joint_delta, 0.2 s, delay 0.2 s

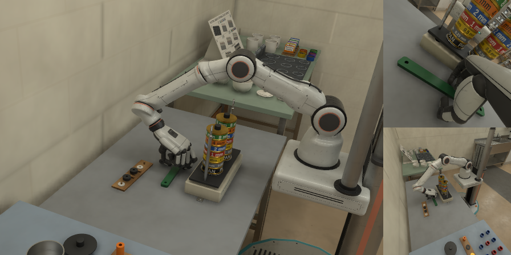R joints -10 61 67 -32 112 150, 581 91 740, -5 -1 -100, -100 -4 5, 26, tips 23 33 156, 23 99 157, 9 62 106, -14 57 94, -30 56 84. Torso joints 493. Base. Camera 60 1488 1688, 29 -84 -45, -93 -37 9

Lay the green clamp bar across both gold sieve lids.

R500497512506488505499t500500500i500495499m500500499r500500499l500500500
